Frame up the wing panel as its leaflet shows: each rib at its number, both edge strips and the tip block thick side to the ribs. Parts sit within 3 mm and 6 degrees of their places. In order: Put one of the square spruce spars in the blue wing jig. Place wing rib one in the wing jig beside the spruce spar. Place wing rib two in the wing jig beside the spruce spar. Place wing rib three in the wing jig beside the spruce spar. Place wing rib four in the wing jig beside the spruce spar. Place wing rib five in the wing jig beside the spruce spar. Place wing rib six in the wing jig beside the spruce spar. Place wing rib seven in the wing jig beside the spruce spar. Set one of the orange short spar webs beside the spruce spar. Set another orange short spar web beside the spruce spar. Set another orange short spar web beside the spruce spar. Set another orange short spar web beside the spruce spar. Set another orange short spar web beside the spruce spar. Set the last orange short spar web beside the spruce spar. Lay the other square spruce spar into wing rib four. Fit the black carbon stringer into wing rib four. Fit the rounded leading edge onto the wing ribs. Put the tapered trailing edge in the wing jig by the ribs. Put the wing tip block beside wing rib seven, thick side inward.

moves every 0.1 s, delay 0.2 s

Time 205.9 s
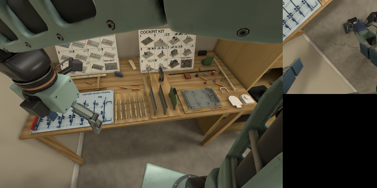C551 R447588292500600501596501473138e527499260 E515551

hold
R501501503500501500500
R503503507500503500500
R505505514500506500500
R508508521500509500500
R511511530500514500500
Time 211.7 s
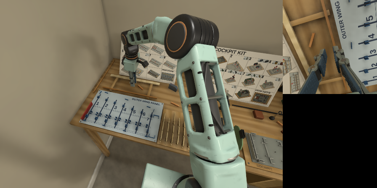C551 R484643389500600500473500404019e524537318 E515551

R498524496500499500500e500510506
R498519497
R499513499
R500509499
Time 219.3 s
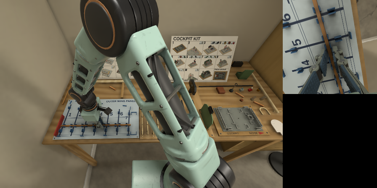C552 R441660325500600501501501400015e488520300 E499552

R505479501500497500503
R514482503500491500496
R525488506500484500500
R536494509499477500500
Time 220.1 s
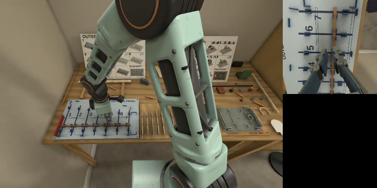C552 R454650328499600501529501404013e504512298 E499552

R552500513500466499500
R553500513500466499500
R552500512500466499500
R550500512500467499500
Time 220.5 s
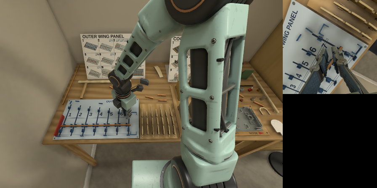C552 R480650335499600501576502435013e520509300 E499552

R546500512500470499500
R538500509500475499500
R529500506500481499500
R520500505500487499500
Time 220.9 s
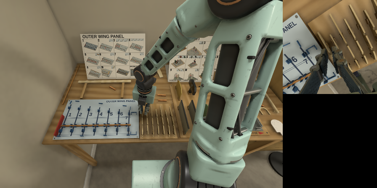C552 R499650339499600501596501474013e535508299 E499552

R511500503500493500500
R504500501500497500500
hold
hold
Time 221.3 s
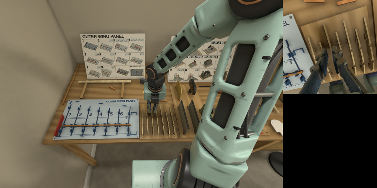C552 R511650342499600501600501500013e541509299 E499552

hold
R500506501
R500512501499500499500e501508513
R500516501
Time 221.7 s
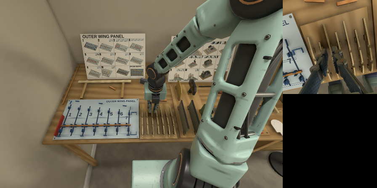C552 R512650342500600501600500501013e541509299 E499552

R500517501
R499514500
R499510500
R500505500
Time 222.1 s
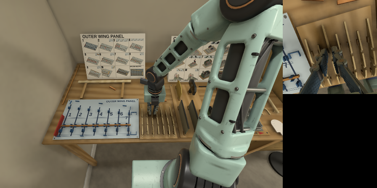C552 R512656342500600500600500501013e541513305 E499552

hold
hold
R500500500500500500487
hold
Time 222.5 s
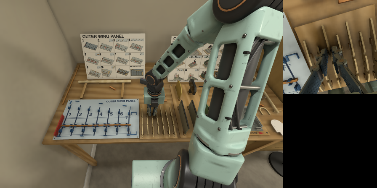C552 R511659342500600500600500501013e540514307 E499552

hold
hold
hold
hold
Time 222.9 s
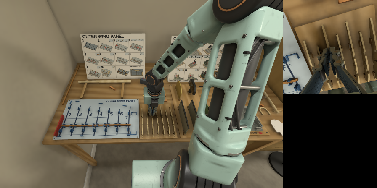C552 R511659342500600500600500501003e540514307 E499552

hold
hold
R500494500
R500488500
R500480499
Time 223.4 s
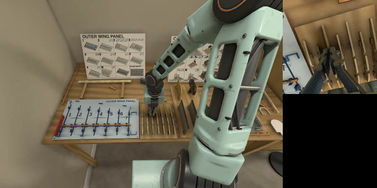C552 R511659342500600500600500501003e540514307 E499552

R498475500
R490475500
R479479500
R464486501
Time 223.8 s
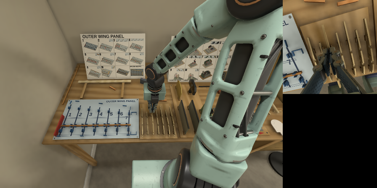C552 R511649342500600501600500501003e541510300 E499552

R452491501e483503509
R447497501e480507515
R447499501e477509516
R446500500e476510516
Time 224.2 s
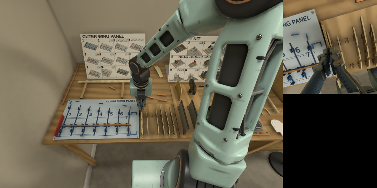C552 R494643342501600500600499501003e536508299 E499552

R447500501e475511516
R447500501e473512515
R446500501e472514514
R446500500e471515513
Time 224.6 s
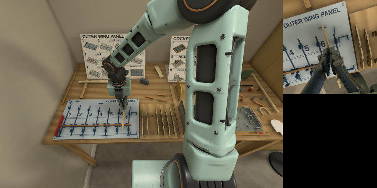C552 R470643343501600500600499501003e524513307 E499552

R447500500501500501500e470516512
R447500501
R446500501
R446500501
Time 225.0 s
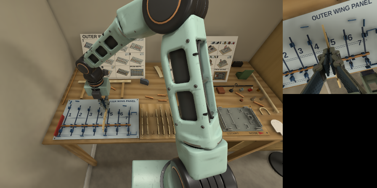C552 R446643343501600500600499500003e511520313 E499552

R447500500
R447500500
R447501501e466528503
R447501501
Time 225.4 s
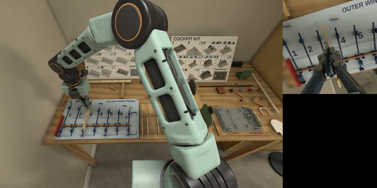C552 R422643344500600500600500500003e496529316 E499552

R447501501
R450503500
R458506500
R472511501
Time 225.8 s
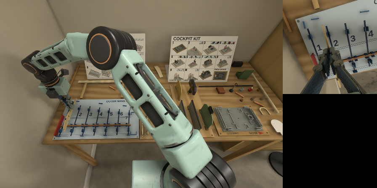C552 R399643344500600500600500500003e479543316 E499552

R485515501
R494516501
R498513500
R500508500
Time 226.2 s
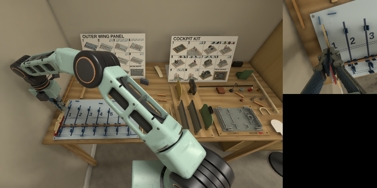C552 R389649344500600500600500500003e468555313 E499552

hold
hold
hold
R500501500
R501504499
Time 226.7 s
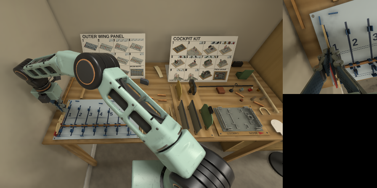C552 R388651344500600501600500500003e467557314 E499552

R501506499
R500505500
R500505500
R500506500500499500500
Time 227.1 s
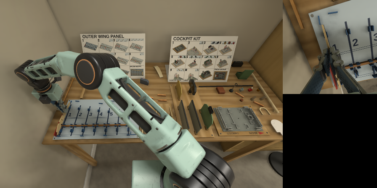C552 R389653344500600501600500500003e467557314 E499552

R500506500
R500506500
R500506500
R500505500
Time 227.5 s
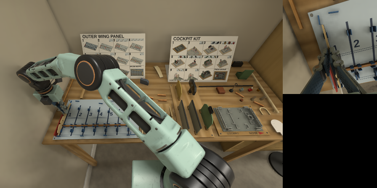C552 R388655344500600500600500501003e467559314 E499552

R500505500
hold
hold
R500500500
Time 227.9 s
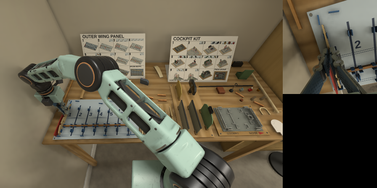C552 R388657344499600500600501501003e466560314 E499552

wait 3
R500500500500500500514
R500500500500500500505
hold
hold
R500498500
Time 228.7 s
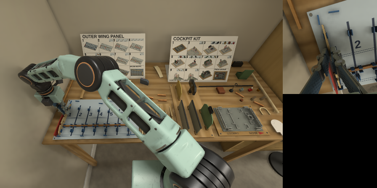C552 R388657344500600500600500501012e466560314 E499552

R500494500
R501489500
R504486500
R510485499500500500505
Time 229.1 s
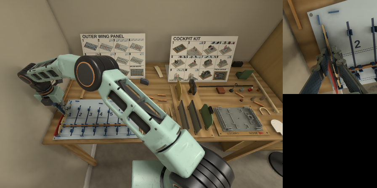C552 R388656344500600500600500501011e467559314 E499552

R523487498
R537492496
R547496496500500500497
R552498495
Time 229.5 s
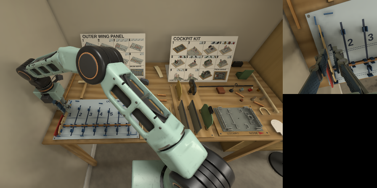C552 R394650344499600501600501501016e472551315 E499552

R553499495e537470504
R553500494
R553500495
R552499495
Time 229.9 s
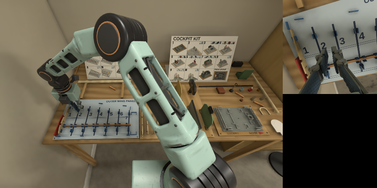C552 R415649341499600502600501501013e487535316 E499552

R552500495
R553500494499501499500
R553500494e532482493
R553500495
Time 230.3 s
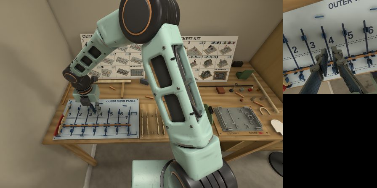C552 R438649339499600502600501501013e502524313 E499552

R552500495
R552500495
R552500495
R553500495
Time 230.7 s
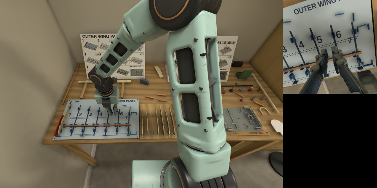C552 R461650336499600501600501501013e515515308 E499552

R553500494
R552500495
R552500495e526492486
R552500495
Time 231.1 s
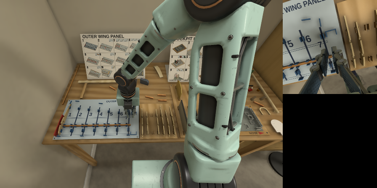C552 R482650334499600501600501501013e527509301 E499552

R552500495
R550500495
R545500495
R537500496
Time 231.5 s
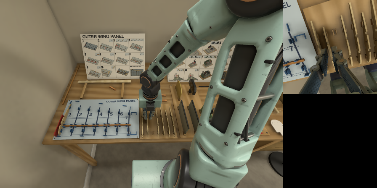C552 R505650332499600501600501501013e538506294 E499552

R524500497
R514499499
R506499500
hold
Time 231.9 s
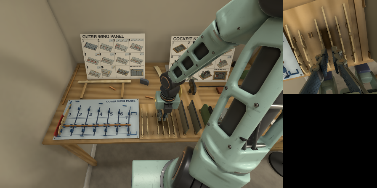C552 R524650330499600501600501501013e544505289 E499552

hold
R500506501
R500512502
R500516501
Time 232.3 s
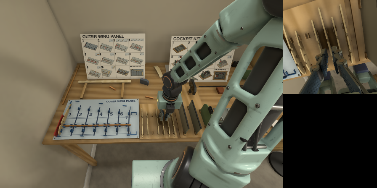C552 R526650329500600501600500501013e544504288 E499552

R499517501
R499514500
R500510500
hold
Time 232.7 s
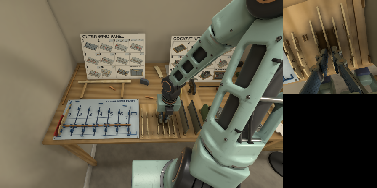C552 R526656330500600501600500501013e544508296 E499552

hold
hold
R500500500500500500487
hold
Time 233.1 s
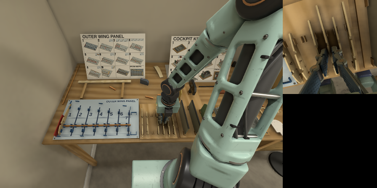C552 R526659330500600501600500501013e544509298 E499552

hold
hold
hold
hold
